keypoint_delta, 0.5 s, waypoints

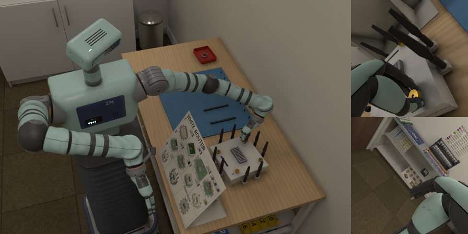R -71 1057 571, 0 100 0, 40 0 -92, 81, tips 13 -10 103, 18 89 104, 3 90 105. L 384 1342 1065, 6 99 -8, 75 1 66, 12, tips 15 -27 105, 18 -51 105, 4 -52 105. Base. Camera 1405, 2 74 67, 100 -2 0

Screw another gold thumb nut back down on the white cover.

R500500500500500500500500500 L500500500510500508490500491t499508500i500492500m500492500 B500500500
